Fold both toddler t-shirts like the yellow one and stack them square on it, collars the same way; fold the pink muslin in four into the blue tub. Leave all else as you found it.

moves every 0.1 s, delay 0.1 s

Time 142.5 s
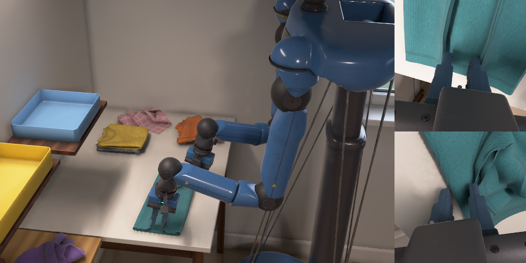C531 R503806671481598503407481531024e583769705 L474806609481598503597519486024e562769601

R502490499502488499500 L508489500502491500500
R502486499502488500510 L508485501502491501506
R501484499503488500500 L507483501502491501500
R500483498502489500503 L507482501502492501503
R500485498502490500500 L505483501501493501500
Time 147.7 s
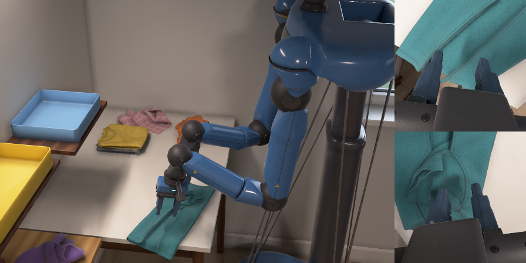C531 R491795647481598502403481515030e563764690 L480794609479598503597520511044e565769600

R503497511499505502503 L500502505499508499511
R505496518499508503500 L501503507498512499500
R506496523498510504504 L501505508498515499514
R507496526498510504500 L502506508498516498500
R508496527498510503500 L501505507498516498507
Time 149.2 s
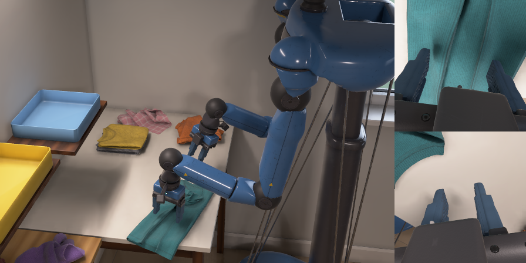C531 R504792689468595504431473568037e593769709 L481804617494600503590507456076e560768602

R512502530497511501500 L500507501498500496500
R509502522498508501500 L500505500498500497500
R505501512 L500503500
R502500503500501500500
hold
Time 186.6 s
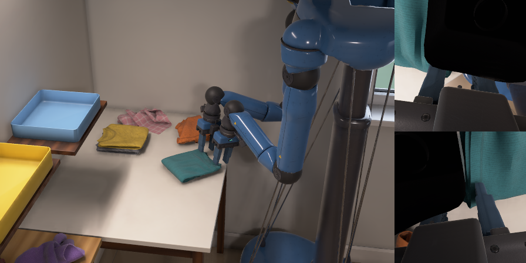C531 R514804723487599490414484451046e598769740 L528804700481598499585516549045e582769637

R500492501500499498505 L500492502501500499505
R499493500499500498500 L499492502501500499500
R500495500 L498494501
R500497500500500499500
L500499500
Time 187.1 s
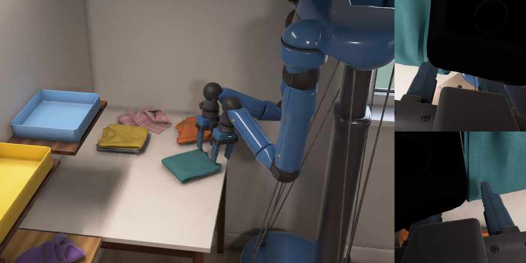C531 R514801723490599489414486450052e595769740 L528801701484599501586514550052e581769639

hold
hold
R498504499 L499504499
R496508499499500501503 L497508498499500500503
R496509499 L497510497
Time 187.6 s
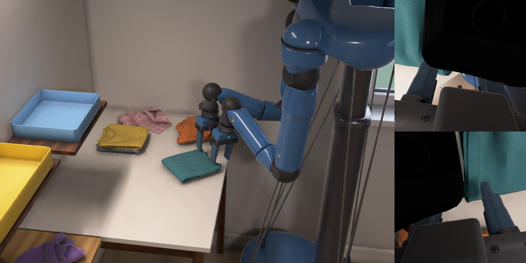C531 R514802723491599489414486450052e595769740 L527802701484599501586514549052e581769638

R496509499499500501504 L497509497500500501504
R496509498 L497509497
R497508498 L497509497499500501500
R498505499 L498506498
hold
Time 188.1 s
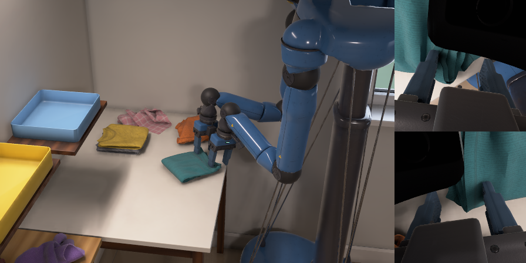C531 R512807722490599488415485450056e595769740 L526807699482598499586516549056e582769637

hold
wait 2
R500501500 L500501500
R500502500 L500502500
L500503500
R500501500 L499503500
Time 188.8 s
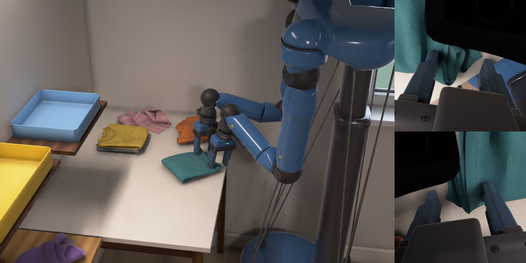C531 R512808722489599488415485450056e595769740 L526808699482598499586516549056e582769637

R500502499 L499502500
R500502499 L500502500
R500502500 L500502500
R500503500 L500503500
R499503500
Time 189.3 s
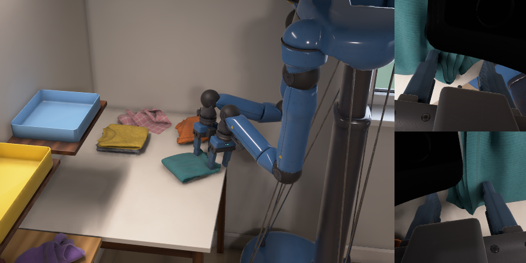C531 R512809722489599488415485450056e595769740 L525809699482598499586516549056e582769637

R499502500
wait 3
L499503500500500500500
hold
R499502500499500501493 L500502500500500500493
hold
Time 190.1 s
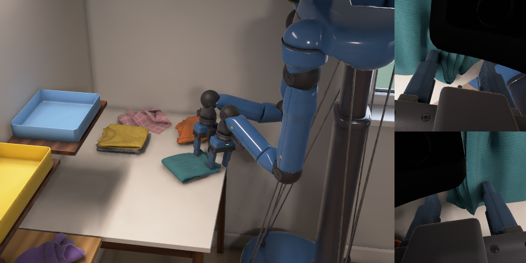C531 R512809722489599488415485450056e595769740 L525809699482598500586515549056e582769637

R499502500500500500500
hold
hold
R500502500
R500502500500500500497 L499503500
R500502500500500500490
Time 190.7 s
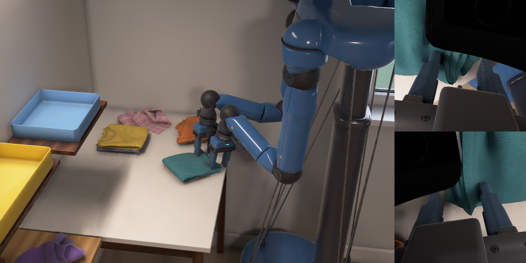C531 R512809722489599488415485450049e595769740 L525809699483598500586515549049e582769637

R499502499
R499502500499500500509
hold
R500502500
L499502499
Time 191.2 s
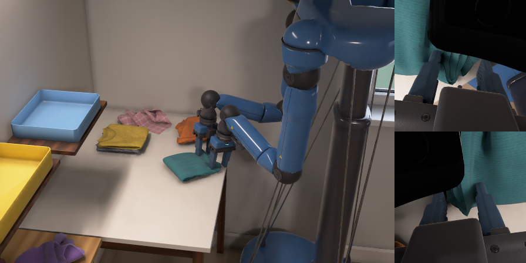C531 R512809722489599487415484451040e595769740 L525809699483598500586515549049e582769637

hold
L499503499
hold
R501503501500500499490 L499503500499500501490
R501503501500500499490 L499502500499500501490
R501504501500501499490 L498503499500500500490
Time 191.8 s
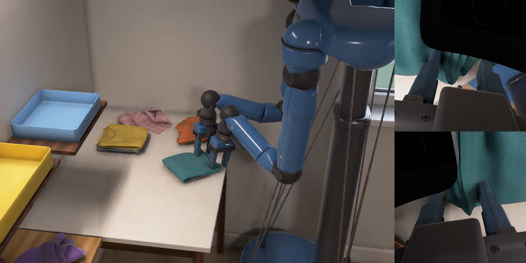C531 R511809721488599487415484450048e595769740 L525809699482598500586515549049e582769637

hold
R500502500500500500504
hold
hold
R500503500 L500503500
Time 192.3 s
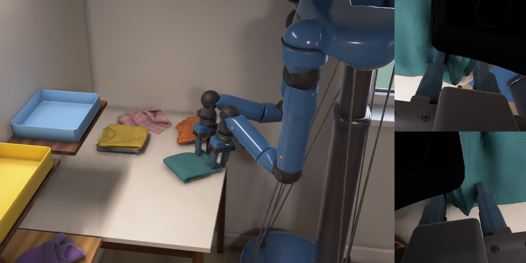C531 R511809721489599488414484451042e595769740 L525809699482598500586515549039e582769637

R500503500500500499490 L500503500500500500492
R500503500500500499490
R500503500500500500490
hold
R501502501
L500504500
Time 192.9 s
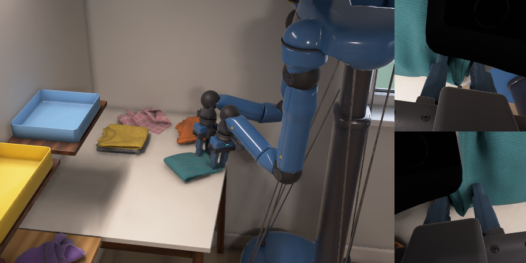C531 R511809721488599488414484451032e595769740 L525809699482598500586516549032e582769637

R501503500500500499492 L500503500500500499492
hold
hold
hold
R501503501500500499492 L501504500500500499492
L501503500
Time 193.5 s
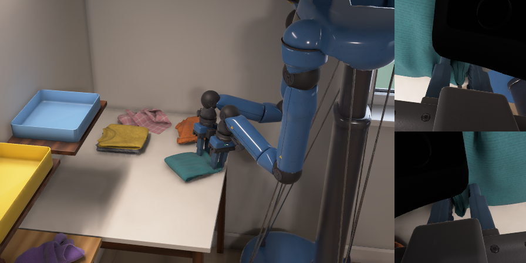C531 R511809721488599488414483451025e595769740 L525809699482598500585516549025e582769637

hold
hold
R501503501500500499491 L501503500500500499491
R501503501500500499491 L501503500500500499491
hold
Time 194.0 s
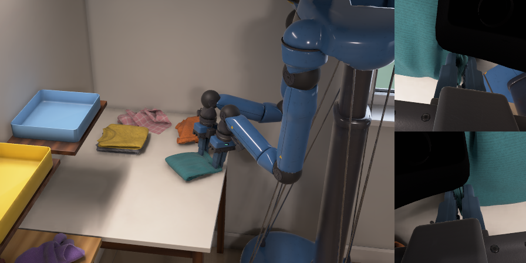C531 R511809721488598487415483451011e595769740 L525809699482598500585516549013e582769637

hold
R500503500500500499495 L500503500500500500494
R501502500500500499495 L500503500500500500494
L500503500500500499494
R500503500
L501503500500501499495
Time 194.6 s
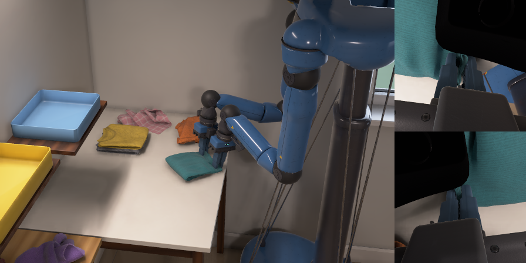C531 R512809721488598487415483451007e595769740 L525809699481598499585516550009e582769637

hold
L501503500500500499500
hold
hold
hold
R500502501
hold
hold
R500503500
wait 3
R500502501
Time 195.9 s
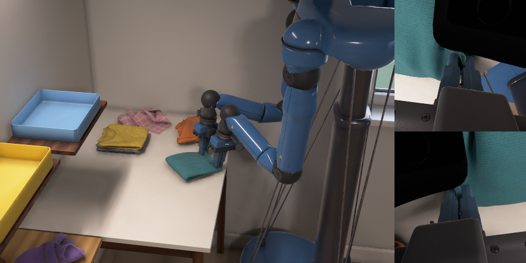C531 R511809721488598487415484451007e595769740 L525808699482598500586516549008e582769637

hold
R500503500
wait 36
R499497501500501501500 L499498499499501501500
R498492501499502502500 L497493499498501502500
R495488500498502504500 L494489498498502504500
R494485500497502506500 L491486498497503506500
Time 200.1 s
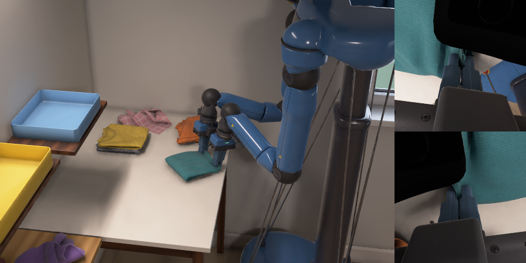C531 R511806722486598486414481453006e596769740 L524806699479598498586519548007e582769637

R495484500496503506500 L491485498496503506500
R494483500497503506500 L491484499496503506500
R494484501498504506500 L490484501497504506500
R494484502498506505500 L490484502498506506500
R495484503498508505500 L489484502498508505500
